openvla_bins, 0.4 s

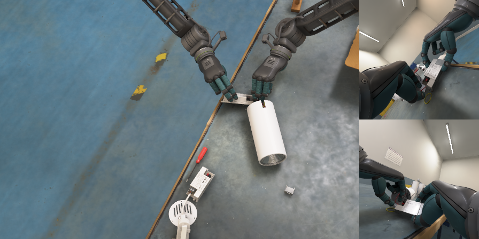R 160 -76 1546, 53 82 21, -6 29 -96, 34, tips 16 22 124, 24 71 125, 7 71 125, -10 43 56. L 243 -61 1532, -8 91 41, 63 -27 73, 4, tips 15 -34 124, 15 -61 125, 6 -44 75, -10 -40 66. Base. Camera 1352, -8 -49 -87

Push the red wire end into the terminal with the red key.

128 128 128 128 128 128 51 128 128 128 128 128 128 128 128 128 128 128 128 126 126 127 143 85 106 9 128 128 128 128 128 128 128 128 128 128 128 128 128 128 128
